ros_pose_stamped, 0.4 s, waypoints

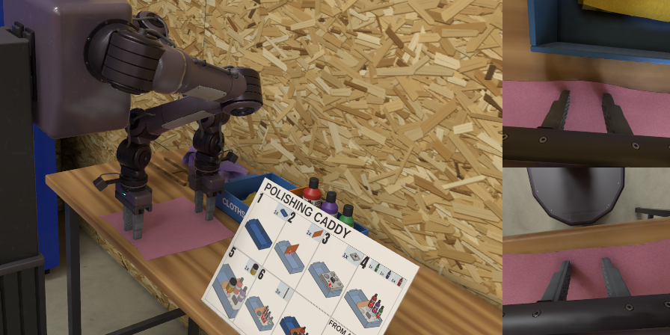R 214 32 13, 0 0 -100, 0 100 0, 40. L 429 33 14, 0 0 -100, 0 -100 0, 42. Base. Camera -494 -1306 846, 58 72 -39, 80 -60 8
right_pose: {position: {x: 0.2136, y: 0.0325, z: 0.0135}, orientation: {x: -0.001, y: -1.000, z: 0.000, w: 0.002}}
right_gripper: {position: 0.0401}
left_pose: {position: {x: 0.4289, y: 0.0325, z: 0.0139}, orientation: {x: -1.000, y: 0.001, z: 0.001, w: 0.002}}
left_gripper: {position: 0.0418}
base: {forward: 0.0000, left: 0.0000, turn_left: 0.000}

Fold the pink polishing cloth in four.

right_pose: {position: {x: 0.2135, y: 0.0325, z: 0.0111}, orientation: {x: -0.002, y: -1.000, z: 0.000, w: 0.002}}
right_gripper: {position: 0.0341}
left_pose: {position: {x: 0.4289, y: 0.0324, z: 0.0110}, orientation: {x: -1.000, y: 0.001, z: 0.001, w: 0.002}}
left_gripper: {position: 0.0338}
base: {forward: -0.0001, left: -0.0001, turn_left: 0.000}
